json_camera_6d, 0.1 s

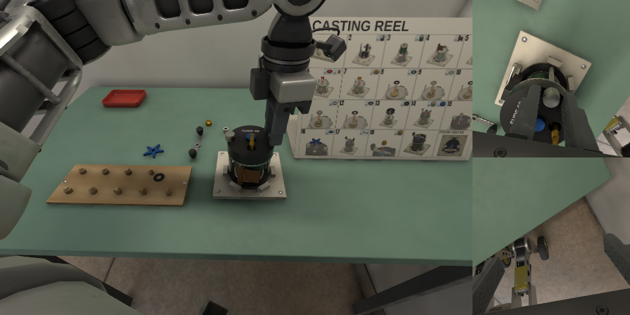R 465 4 176, 0 70 71, 93 26 -26, 110. L 67 -44 365, 0 70 71, 18 70 -69, 25. Base. Head 22 45. Camera 1203, 0 -70 -71
{"right": {"position": [0.465, 0.004, 0.176], "rotation": [0.371, -0.660, 0.653, 0.929, 0.264, -0.261], "gripper": 0.110}, "left": {"position": [0.067, -0.044, 0.365], "rotation": [0.984, -0.126, 0.126, 0.178, 0.701, -0.691], "gripper": 0.025}, "base": [0.000, 0.000, 0.000], "head": [0.379, 0.790]}

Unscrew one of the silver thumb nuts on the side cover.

{"right": {"position": [0.465, 0.004, 0.176], "rotation": [0.371, -0.660, 0.653, 0.929, 0.264, -0.261], "gripper": 0.110}, "left": {"position": [0.067, -0.044, 0.364], "rotation": [0.984, -0.127, 0.126, 0.179, 0.700, -0.691], "gripper": 0.000}, "base": [0.000, 0.000, 0.000], "head": [0.379, 0.790]}
